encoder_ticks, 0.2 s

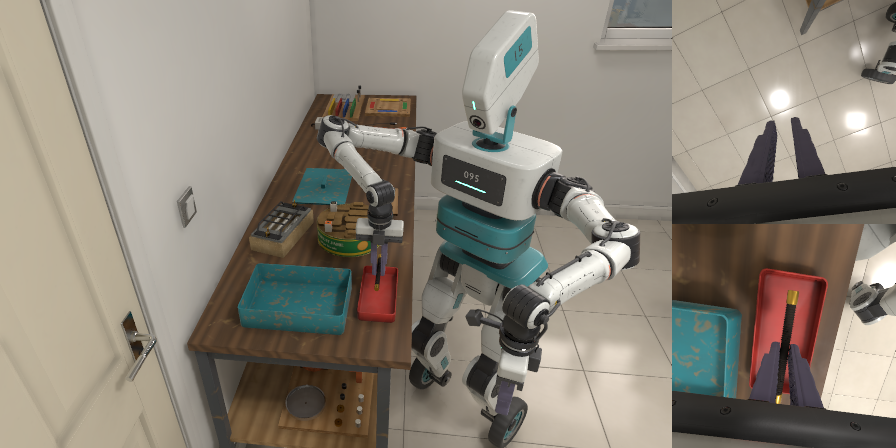R joints 109 33 -109 114 -78 76 38, 396 -118 105, 0 -1 -100, -62 78 -1, 13. L joints 107 41 -111 54 105 -90 -56, 586 399 159, 0 0 -100, -91 -41 0, 21. Torso joints 344. Base. Camera 1260 663 1025, -56 -62 -54, -73 68 -3
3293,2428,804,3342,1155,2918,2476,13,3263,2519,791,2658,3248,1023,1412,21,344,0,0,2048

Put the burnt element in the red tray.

3284,2426,799,3341,1146,2912,2476,8,3263,2520,791,2659,3248,1024,1412,21,344,0,0,2048
